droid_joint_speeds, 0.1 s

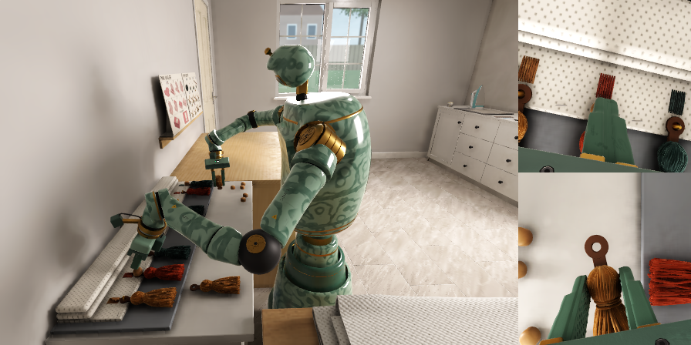R joints 80 63 -87 116 114 -81 152, 418 -224 846, -7 33 -94, 98 19 0, 29. L joints 52 45 -43 97 71 -94 -117, 599 299 842, 46 -1 -89, -1 -100 0, 0. Torso joints 272. Base. Camera 272 896 1350, -4 -93 -37, -100 4 -1

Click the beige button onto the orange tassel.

[0.10, -0.53, 0.03, -0.64, 0.65, -0.85, -1.52, 1.00, -0.02, -0.03, 0.03, -0.03, -0.03, 0.00, -0.03, 1.00, 0.002, 0.000, 0.000, 0.00]
